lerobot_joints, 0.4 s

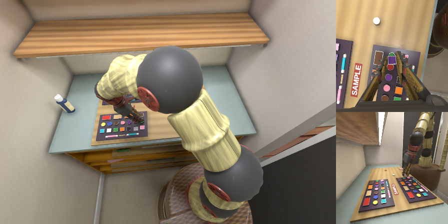R joints -33 11 28 96 -20 56 -45, 493 213 77, 3 -32 -95, -100 -3 -2, 24. Torso joints 152. Camera 44 176 780, 52 -15 -84, -28 -96 0
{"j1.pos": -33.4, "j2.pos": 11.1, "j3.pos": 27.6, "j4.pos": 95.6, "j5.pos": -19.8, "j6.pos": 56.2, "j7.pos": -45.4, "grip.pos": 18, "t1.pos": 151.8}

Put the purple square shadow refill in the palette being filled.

{"j1.pos": -37.2, "j2.pos": 13.6, "j3.pos": 27.4, "j4.pos": 93.5, "j5.pos": -15.5, "j6.pos": 60.7, "j7.pos": -33.3, "grip.pos": 12, "t1.pos": 151.8}
